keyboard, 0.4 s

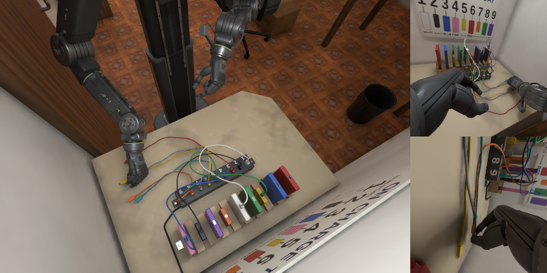R -241 734 172, -53 61 -59, 74 0 -67, 0, tips 12 31 104, 13 48 106, 5 38 53, -8 36 47, -18 35 43. L -17 555 421, -70 66 -25, -42 -10 90, 10, tips 13 -23 104, 13 -56 105, 5 -36 62, -8 -34 55, -18 -33 50. Base. Camera 759, 1 90 43, 100 -1 0

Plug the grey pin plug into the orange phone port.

R> thumb 1 -2 1 index -1 4 1 middle 0 0 2 little 0 -1 1 L> x1
